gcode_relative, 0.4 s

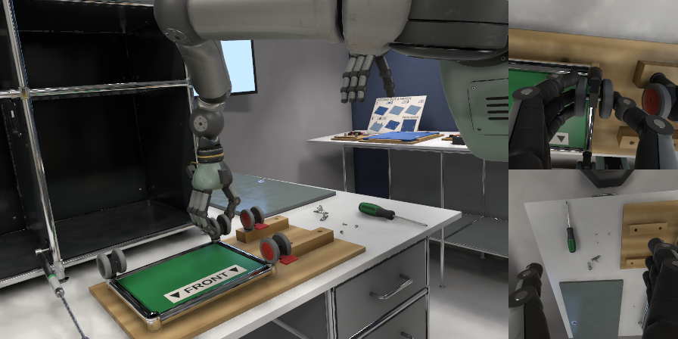R 455 -169 346, 0 0 -100, 0 100 0, 126, tips 0 -75 145, 23 74 147, 0 74 147, -23 74 147. L 634 188 85, 1 0 -100, 0 -100 0, 35, tips 0 27 144, 23 -25 147, 0 -25 146, -23 -26 146. Base. Camera -124 651 371, 78 -60 -19, -62 -78 -9

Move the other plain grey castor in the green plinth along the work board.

T2 G91 G1 X-0.1 Y-0.3 Z-6.7 A0.0 B0.0 C0.0 S36.3
T2 M100 (thumb) 0.0 35.1 15.4
T2 M100 (index) 0.0 -22.3 7.1
T2 M100 (middle) 0.0 -21.6 6.9
T2 M100 (ring) 0.0 -20.5 5.8
